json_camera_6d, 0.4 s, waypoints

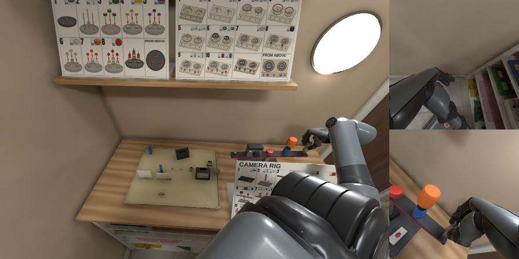R 570 80 739, 5 72 69, -7 -69 73, 13, tips 17 33 123, 25 62 124, 6 62 125, -14 43 56. L -358 778 526, 41 -1 91, 81 -46 -37, 96, tips 17 13 122, 29 -106 123, 6 -107 125, -18 -107 121. Base. Head -40 42. Camera 1655, 0 -74 -67
{"right": {"position": [0.570, 0.080, 0.739], "rotation": [-0.997, 0.079, -0.017, -0.066, -0.685, 0.725], "gripper": 0.013, "thumb": [0.017, 0.033, 0.123], "index": [0.025, 0.062, 0.124], "middle": [0.006, 0.062, 0.125], "ring": [-0.014, 0.043, 0.056]}, "left": {"position": [-0.358, 0.778, 0.526], "rotation": [-0.424, -0.888, 0.180, 0.806, -0.460, -0.373], "gripper": 0.096, "thumb": [0.017, 0.013, 0.122], "index": [0.029, -0.106, 0.123], "middle": [0.006, -0.107, 0.125], "ring": [-0.018, -0.107, 0.121]}, "base": [0.000, 0.000, 0.000], "head": [-0.697, 0.732]}

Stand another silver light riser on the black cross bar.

{"right": {"position": [0.570, 0.086, 0.745], "rotation": [-0.997, 0.079, -0.017, -0.066, -0.685, 0.726], "gripper": 0.000, "thumb": [0.018, 0.043, 0.120], "index": [0.025, 0.057, 0.123], "middle": [0.006, 0.056, 0.123], "ring": [-0.013, 0.043, 0.056]}, "left": {"position": [-0.358, 0.778, 0.526], "rotation": [-0.424, -0.888, 0.180, 0.805, -0.460, -0.373], "gripper": 0.096, "thumb": [0.017, 0.013, 0.122], "index": [0.029, -0.106, 0.123], "middle": [0.006, -0.107, 0.125], "ring": [-0.018, -0.107, 0.121]}, "base": [0.000, 0.000, 0.000], "head": [-0.696, 0.732]}
